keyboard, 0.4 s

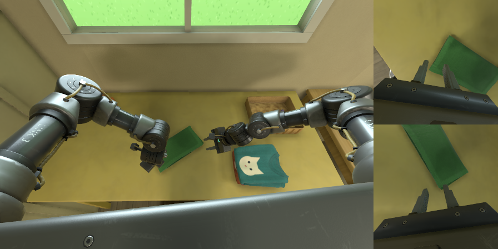R 105 723 347, -51 83 20, -24 -36 90, 37. L -152 715 254, -18 97 19, 61 -4 79, 37. Base. Head -6 57. Camera 1605, 0 84 54, 100 0 0

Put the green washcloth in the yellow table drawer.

R> a4 r1 s5 k4 e6 j2 L> a8 r3 w22 k3 q15 l3 z3
